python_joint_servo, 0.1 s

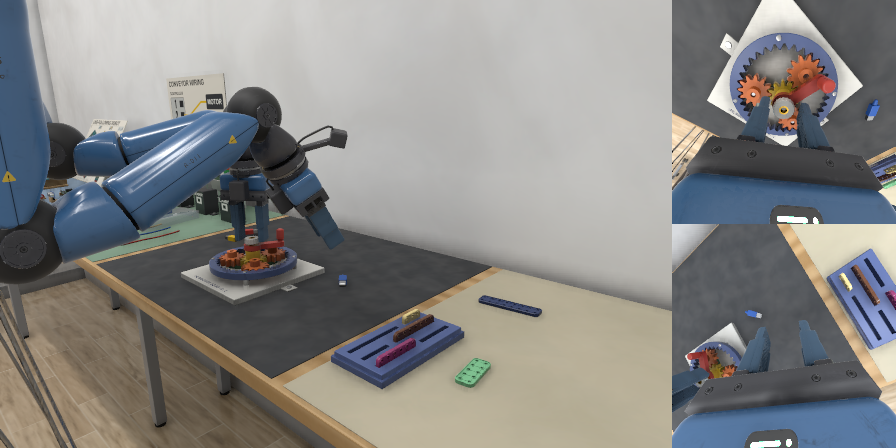R joints 14 -8 126 0 -87 -163, 464 -314 139, 50 -13 -86, -48 -87 -15, 42. L joints -34 28 75 0 -103 -124, 510 -74 87, 0 0 -100, 38 -93 0, 40. Torso joints 717. Base. Camera -119 -811 360, 75 61 -26, 63 -78 -4
right.servo_j([0.250, -0.148, 2.205, 0.000, -1.517, -2.848])
right.gripper.move(0.042)
left.servo_j([-0.596, 0.482, 1.317, -0.007, -1.797, -2.159])
left.gripper.move(0.040)
torso.move(0.717)
base.move(0.000, 0.000, 0.000)

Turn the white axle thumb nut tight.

right.servo_j([0.250, -0.149, 2.206, 0.000, -1.517, -2.848])
left.servo_j([-0.597, 0.476, 1.404, -0.009, -1.866, -2.159])
